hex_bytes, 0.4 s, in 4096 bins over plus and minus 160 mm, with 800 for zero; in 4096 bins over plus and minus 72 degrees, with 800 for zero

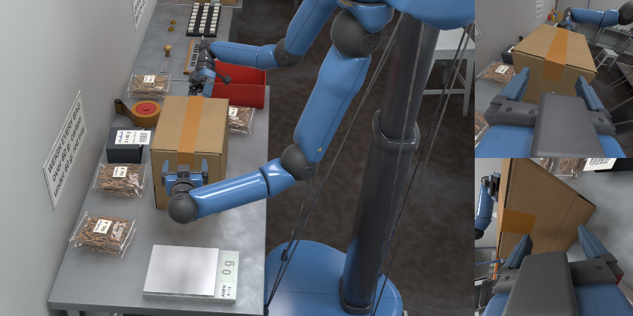R -111 1148 1640, -15 47 -87, -54 70 47, 94. L -122 1076 1243, -4 22 97, 100 -2 5, 94. Base. Camera 2112, 1 64 77, 100 -2 0

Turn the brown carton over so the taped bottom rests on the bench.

7C57928CD9058B43EC00055C7C18C677E80282B000800800800
